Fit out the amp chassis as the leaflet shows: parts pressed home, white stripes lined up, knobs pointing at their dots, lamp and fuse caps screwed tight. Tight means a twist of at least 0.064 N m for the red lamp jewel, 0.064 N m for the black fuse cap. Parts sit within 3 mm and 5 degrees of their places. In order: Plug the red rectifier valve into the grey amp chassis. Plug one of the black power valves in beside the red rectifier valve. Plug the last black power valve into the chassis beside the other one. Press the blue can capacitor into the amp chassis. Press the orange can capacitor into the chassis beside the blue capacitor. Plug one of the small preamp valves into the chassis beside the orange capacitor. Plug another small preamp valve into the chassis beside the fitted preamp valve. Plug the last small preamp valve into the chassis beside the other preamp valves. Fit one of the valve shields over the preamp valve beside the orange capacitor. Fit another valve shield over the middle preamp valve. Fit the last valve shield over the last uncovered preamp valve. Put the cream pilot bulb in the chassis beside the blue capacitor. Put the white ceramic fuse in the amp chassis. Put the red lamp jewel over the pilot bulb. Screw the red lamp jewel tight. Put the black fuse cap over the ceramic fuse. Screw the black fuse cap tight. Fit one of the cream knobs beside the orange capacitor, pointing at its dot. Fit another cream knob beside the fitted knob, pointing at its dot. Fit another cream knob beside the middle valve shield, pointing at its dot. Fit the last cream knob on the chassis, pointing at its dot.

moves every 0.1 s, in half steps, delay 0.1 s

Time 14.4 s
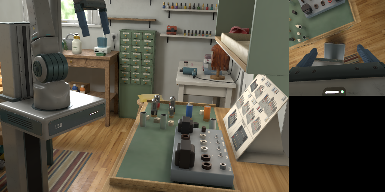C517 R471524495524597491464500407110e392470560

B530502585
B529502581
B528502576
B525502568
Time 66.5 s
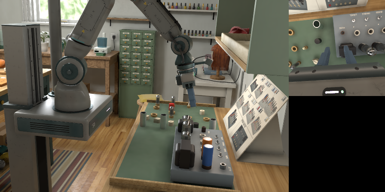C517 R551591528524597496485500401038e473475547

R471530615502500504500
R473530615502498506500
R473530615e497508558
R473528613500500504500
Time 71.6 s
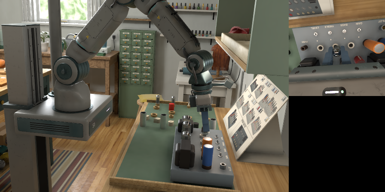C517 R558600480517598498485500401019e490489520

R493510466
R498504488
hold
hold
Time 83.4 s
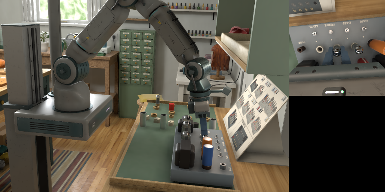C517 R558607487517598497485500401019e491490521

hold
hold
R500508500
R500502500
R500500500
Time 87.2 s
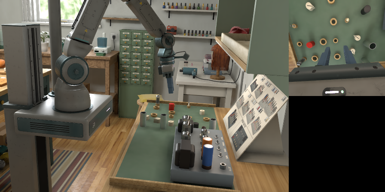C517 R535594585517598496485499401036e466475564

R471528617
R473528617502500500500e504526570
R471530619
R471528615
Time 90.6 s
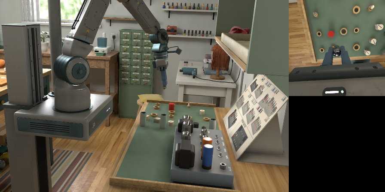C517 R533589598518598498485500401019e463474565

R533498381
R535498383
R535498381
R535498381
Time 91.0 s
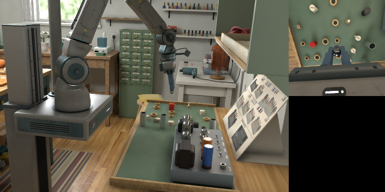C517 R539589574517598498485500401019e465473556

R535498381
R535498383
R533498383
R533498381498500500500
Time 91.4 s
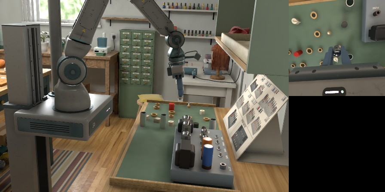C517 R546588550517598498485501401019e469474548

R533498381
R535500381
R535506381
R533512383
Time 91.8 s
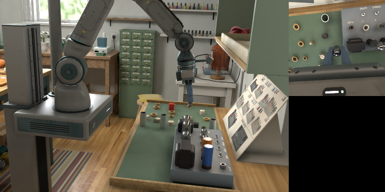C517 R553588525517599498485500401019e476477539

R531526387
R530542399
R520556430
R511560464
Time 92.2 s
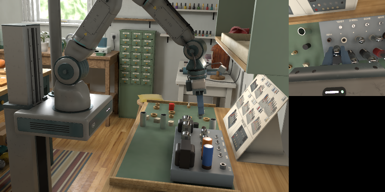C517 R559595503517599498485500401019e486484529

R504538488
R500514498
R500500500
hold
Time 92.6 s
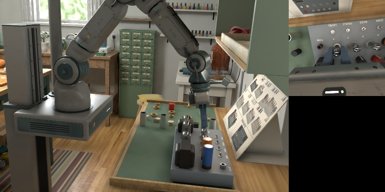C517 R560602500517598498485500401019e488486528

R500502500
R500508500
R500514500
R500518500
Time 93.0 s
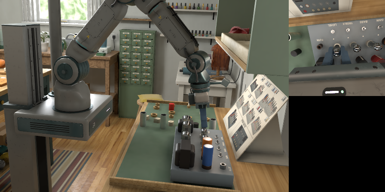C517 R560603500517599498485500401019e489487527

R500520500
R500518500
R500518502
R500522502
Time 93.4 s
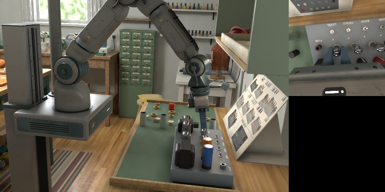C517 R560606500517598497485500401019e490488527

R500526500
hold
R500518500
hold
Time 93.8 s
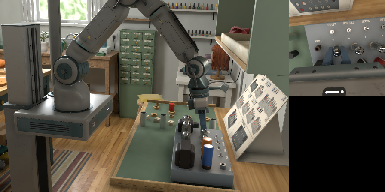C517 R560607500518598497485500401019e491488527

hold
R500512500
R500506500
R500500500
R500498500
hold
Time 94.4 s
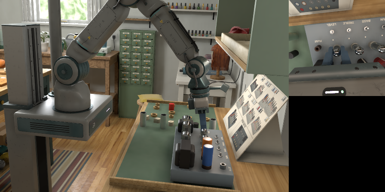C517 R560607500517598497485500401019e491488527

R500496500
hold
hold
R500496500500500500511
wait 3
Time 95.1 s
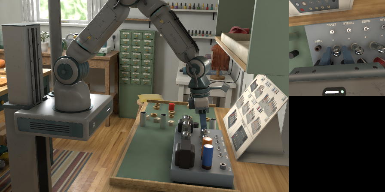C517 R560606500517599497485500401030e491488527

hold
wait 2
R500468502500500498500
R502432504500500496500
R506398516498500494500
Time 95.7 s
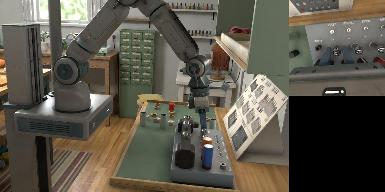C517 R561602500518598497485500401030e487485528

R515392534498500492512
R532418567500500490500
R544458595500500490500
R552504609498500492500
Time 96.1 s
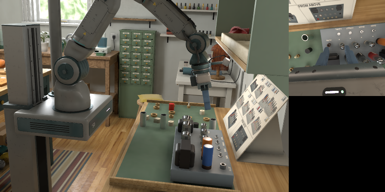C517 R565584510524597497485500401042e480479536

R552536609498500490500
R548564599500500490500
R540580585500500490500
R527584557500500492500
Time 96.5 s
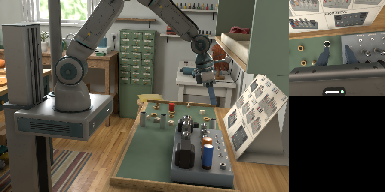C517 R575592531530595495485500401042e488485545

R513576530500500494500
R504546508500500496500
hold
hold
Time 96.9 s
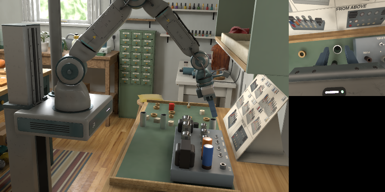C517 R578605537534594495485500401042e494489547

hold
R500520498
R500538496
R500548498
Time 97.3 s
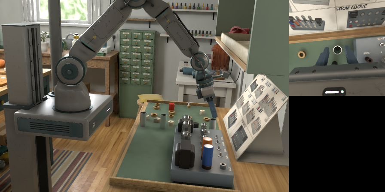C517 R578607537534594495485500401042e496491547

R500544498
R498532500
R500518500
R500506500
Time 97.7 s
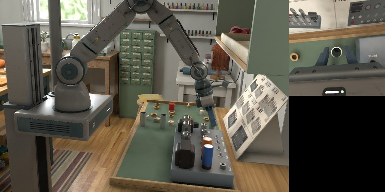C517 R578615537534594495485500401042e499494546

R500502500
hold
R500500500500500500460
R500500500500500500460
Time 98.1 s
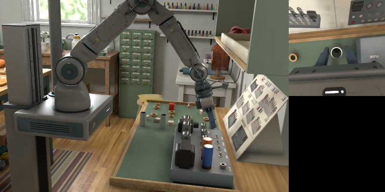C517 R578616537534594495485500401040e500494546

R500500500500500500460
hold
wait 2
R498472498
R498442492
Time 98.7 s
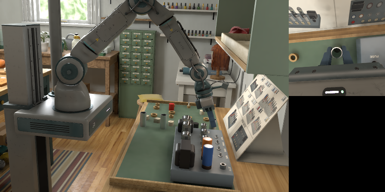C517 R578615537533594495485500401026e499494546

R492414478
R487406460e446454485
R481412438
R474428421
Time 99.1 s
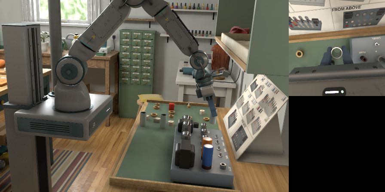C517 R576598531534594495485500401026e488485543

R468450405500500500500
R466466397
R466480393
R466488391
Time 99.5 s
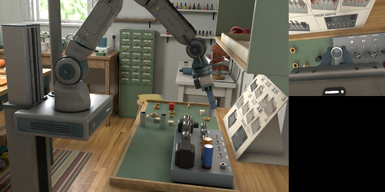C517 R570588512534594495485500401026e481480533

R464494391
R464494391
R464494391
R466496395
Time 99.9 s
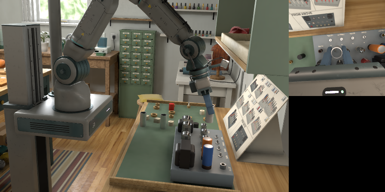C517 R562587489534594495485500401026e477480522

R472502415
R481508442
R491508470498500500500
hold
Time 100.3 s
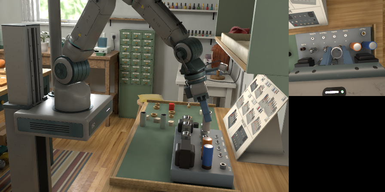C517 R557588474534594495485501401026e476482515

hold
hold
R500510500
R500522502
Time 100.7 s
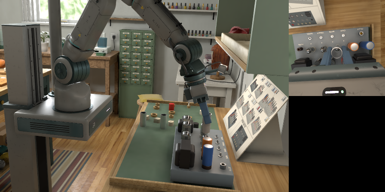C517 R557588473534594495485500401026e476482515

R500526502
R500524500
R500526500
R500532500
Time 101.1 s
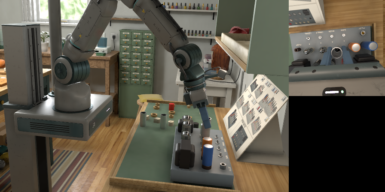C517 R557593473534594495485500401026e478483513

R500536500
R500536500
R500534500
R500534500
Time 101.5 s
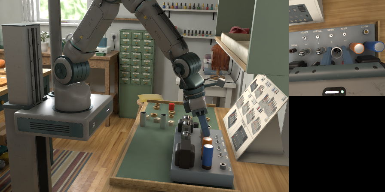C517 R557600473534594495485500401026e481486510

R500530500
R500526502
R500524500
R498528500
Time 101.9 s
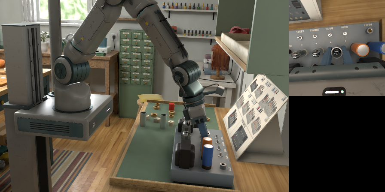C517 R557605473534594494485500401026e482488509

R500528500
hold
hold
R500516500
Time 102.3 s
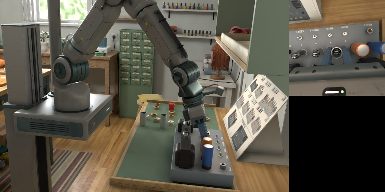C517 R557605473535594494485500401026e482488508

R500508500
R498502502
R498496502
hold
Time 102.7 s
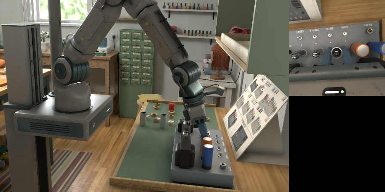C517 R557605473534594495485500401026e482488509

hold
R498496500500500500510
hold
hold
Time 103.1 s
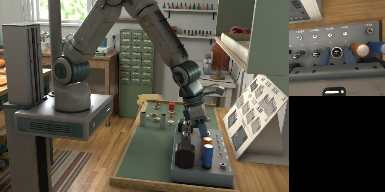C517 R557604473534594495485500401036e482488509

R500500500
hold
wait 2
R500470500
R498436504500500502500
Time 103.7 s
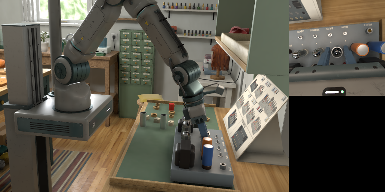C517 R557603473534594495485500401036e481487510

R494404514500500504500
R489394528502500506500
R477406553502500506500
R466432579502500506506
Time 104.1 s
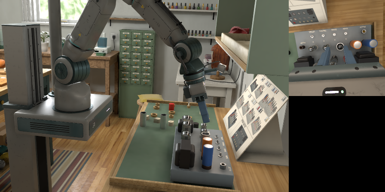C517 R554583479531595495485500401036e473478520

R458474601500500508500
R456508609500500508500
R454534609502500508500
R456544607502500506500
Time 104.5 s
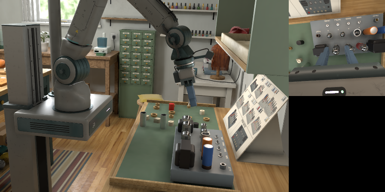C517 R546582500526596496485500401042e464473530

R456548605502500506500
R456550607502500506500
R456550605502500506500
R456550605500498508500
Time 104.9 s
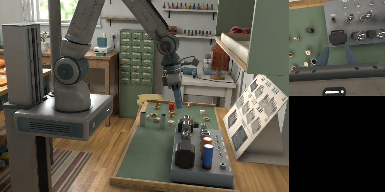C517 R537592522523597497485500401042e463472537

R456550605502498508500
R458550601502500506500
R466546583502500504500
R475538559500500504500
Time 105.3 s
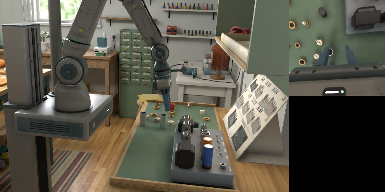C517 R529602542518598497485500401042e466473545

R487524530
hold
hold
hold
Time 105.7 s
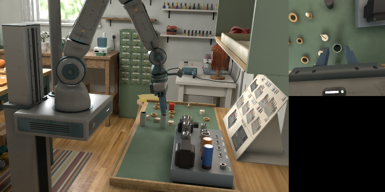C517 R527605546517598497485499401042e468473547

R502518500
R502536500
R502546498
R502540498
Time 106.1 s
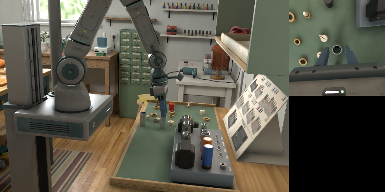C517 R527611546517598497485500401042e474476547

R500530500
R500518500
hold
hold
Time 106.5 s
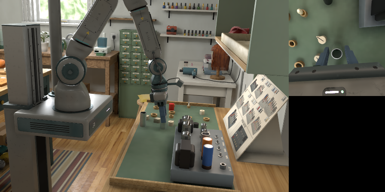C517 R527615546517598497485500401042e478478548

R500500500500500500460
R500500500500500500460
R500500500500500500474
hold
hold
